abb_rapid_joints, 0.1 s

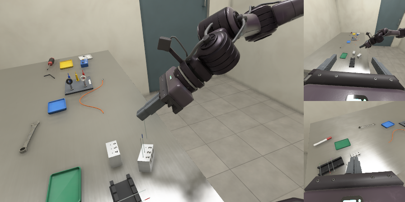R joints 64 2 -73 81 -40 -62 -79, 603 170 143, 75 25 -62, 33 -95 0, 0. L joints 92 129 -86 106 -38 63 -125, 356 494 323, 71 -66 -24, -69 -71 -11, 110. Torso joints 690. Camera 430 529 397, 33 -81 -49, -94 -33 -9
T_ROB_R: MoveAbsJ [64.5,2.1,-73.3,80.6,-40.2,-61.8,-78.5], vmax, fine, tool0;
T_ROB_R: g_MoveTo 0.4;
T_ROB_L: MoveAbsJ [92.4,129.4,-86.0,105.7,-37.7,63.0,-125.2], vmax, fine, tool0;
T_ROB_L: g_MoveTo 110.0;
Set_torso [690.1];

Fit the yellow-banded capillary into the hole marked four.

T_ROB_R: MoveAbsJ [66.0,6.0,-74.5,83.2,-40.0,-53.0,-82.5], vmax, fine, tool0;
T_ROB_R: g_MoveTo 2.2;
T_ROB_L: MoveAbsJ [92.4,129.4,-86.0,105.6,-37.7,63.0,-125.2], vmax, fine, tool0;
